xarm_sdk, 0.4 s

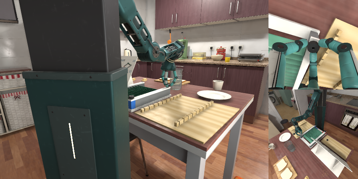R 549 -199 89, -1 -1 -100, -68 -74 1, 29, tips 0 -24 152, 19 11 152, -19 11 152. Base. Camera -450 -238 322, 93 25 -26, 26 -97 -2
arm.set_servo_cartesian([549.1, -198.9, 89.1, 179.5, 0.0, -42.7])
arm.set_gripper_position(166)
arm.move_thumb(0.0, -23.6, 152.3)
arm.move_index(19.3, 11.2, 152.0)
arm.move_middle(-19.4, 11.2, 152.3)
base.move(0.0, 0.0, 0.0)

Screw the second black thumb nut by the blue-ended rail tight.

arm.set_servo_cartesian([549.3, -199.1, 89.9, 180.0, 0.0, -24.0])
arm.set_gripper_position(60)
arm.move_thumb(0.0, -20.5, 152.4)
arm.move_index(15.4, 8.6, 151.2)
arm.move_middle(-15.8, 9.5, 151.2)
